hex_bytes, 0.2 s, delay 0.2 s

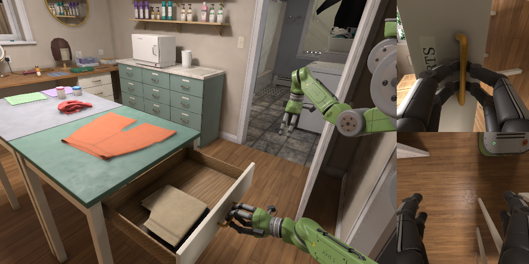R 469 444 963, 0 100 0, -57 0 -82, 126, tips 18 -74 147, 18 74 147, -18 74 147, -18 -74 147. L 146 613 562, -79 31 54, 26 95 -17, 0, tips 18 5 145, 18 -4 144, -18 -3 144, -18 3 145. Base. Camera 653, 2 45 89, 100 -5 0

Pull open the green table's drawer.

800800800800800800000800800800800800800800800800800800800800800800800800800FFF800800800800800800800800800800800800800800800
